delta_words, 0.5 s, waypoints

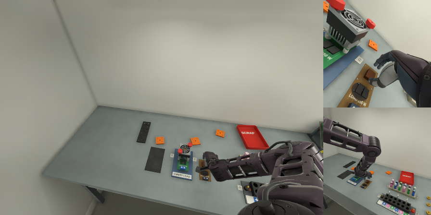R 239 721 365, 2 99 12, 16 -12 98, 34, tips 13 16 104, 20 63 105, 5 63 105, -8 34 56, -18 33 50. Base. Camera 758, 0 66 75, 100 0 0

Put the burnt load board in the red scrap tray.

R down 20 open 1t500500500i500500500m500500500r500500500l500500500 B500500500
